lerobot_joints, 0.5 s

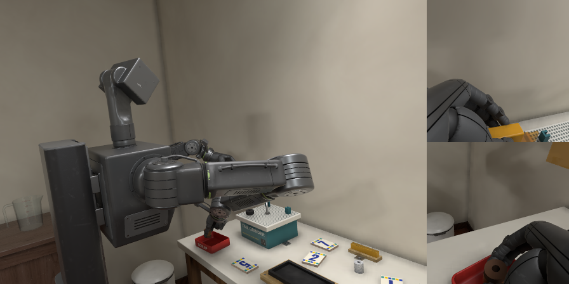R joints 87 25 -118 125 26 -34 106, 332 87 852, -31 39 -87, 78 63 0, 17, tips 12 24 104, 19 52 105, 6 54 105, -8 36 47, -18 35 43. L joints 55 65 -50 112 85 -44 56, 539 180 1023, 1 -74 -67, -100 0 0, 11, tips 13 -27 104, 19 -51 106, 5 -51 105, -9 -36 47, -18 -35 43. Torso joints 686. Base. Camera -194 -845 1321, 53 84 -13, 83 -54 -10
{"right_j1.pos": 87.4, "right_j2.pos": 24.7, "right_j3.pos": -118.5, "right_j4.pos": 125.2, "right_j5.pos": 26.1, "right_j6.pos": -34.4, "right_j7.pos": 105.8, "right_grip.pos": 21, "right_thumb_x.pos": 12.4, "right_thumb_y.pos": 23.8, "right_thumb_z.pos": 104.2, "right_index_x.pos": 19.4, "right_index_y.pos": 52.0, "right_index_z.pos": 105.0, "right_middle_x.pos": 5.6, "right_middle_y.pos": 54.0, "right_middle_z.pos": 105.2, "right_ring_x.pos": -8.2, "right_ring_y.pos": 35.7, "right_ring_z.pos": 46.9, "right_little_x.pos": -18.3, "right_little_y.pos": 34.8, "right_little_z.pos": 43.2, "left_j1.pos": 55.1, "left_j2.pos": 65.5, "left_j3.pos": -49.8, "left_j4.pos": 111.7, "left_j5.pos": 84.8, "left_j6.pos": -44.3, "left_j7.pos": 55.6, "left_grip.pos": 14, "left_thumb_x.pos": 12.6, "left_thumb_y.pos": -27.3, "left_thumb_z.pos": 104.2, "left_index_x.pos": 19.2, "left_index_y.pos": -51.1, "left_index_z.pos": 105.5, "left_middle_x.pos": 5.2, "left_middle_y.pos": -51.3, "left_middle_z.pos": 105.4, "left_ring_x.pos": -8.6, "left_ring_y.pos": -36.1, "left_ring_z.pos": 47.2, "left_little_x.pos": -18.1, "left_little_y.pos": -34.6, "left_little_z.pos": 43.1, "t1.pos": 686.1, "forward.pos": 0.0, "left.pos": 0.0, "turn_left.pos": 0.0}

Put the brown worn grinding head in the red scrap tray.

{"right_j1.pos": 82.4, "right_j2.pos": 24.6, "right_j3.pos": -118.7, "right_j4.pos": 122.1, "right_j5.pos": 22.3, "right_j6.pos": -33.8, "right_j7.pos": 104.9, "right_grip.pos": 1, "right_thumb_x.pos": 13.4, "right_thumb_y.pos": 38.4, "right_thumb_z.pos": 100.0, "right_index_x.pos": 18.4, "right_index_y.pos": 46.0, "right_index_z.pos": 103.1, "right_middle_x.pos": 4.9, "right_middle_y.pos": 45.4, "right_middle_z.pos": 101.9, "right_ring_x.pos": -8.2, "right_ring_y.pos": 35.8, "right_ring_z.pos": 46.6, "right_little_x.pos": -17.8, "right_little_y.pos": 34.0, "right_little_z.pos": 43.8, "left_j1.pos": 55.1, "left_j2.pos": 65.5, "left_j3.pos": -49.8, "left_j4.pos": 111.8, "left_j5.pos": 84.8, "left_j6.pos": -44.3, "left_j7.pos": 55.6, "left_grip.pos": 0, "left_thumb_x.pos": 14.0, "left_thumb_y.pos": -41.3, "left_thumb_z.pos": 99.6, "left_index_x.pos": 18.2, "left_index_y.pos": -43.4, "left_index_z.pos": 103.1, "left_middle_x.pos": 4.6, "left_middle_y.pos": -44.9, "left_middle_z.pos": 102.6, "left_ring_x.pos": -8.9, "left_ring_y.pos": -35.6, "left_ring_z.pos": 46.6, "left_little_x.pos": -17.8, "left_little_y.pos": -34.6, "left_little_z.pos": 43.2, "t1.pos": 686.2, "forward.pos": 0.1, "left.pos": -0.1, "turn_left.pos": 0.0}
